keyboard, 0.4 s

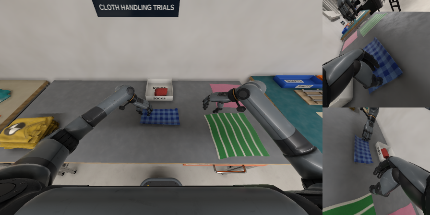R 286 500 379, 1 100 0, -80 1 60, 34, tips 17 22 123, 26 72 125, 6 72 125, -15 72 121. L -116 622 433, 0 100 1, -100 0 3, 30, tips 17 -24 124, 26 -70 125, 6 -71 125, -15 -71 121. Base. Head 0 52. Camera 1461, 0 79 62, 100 0 0

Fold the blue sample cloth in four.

R> x1 L> a3 f10
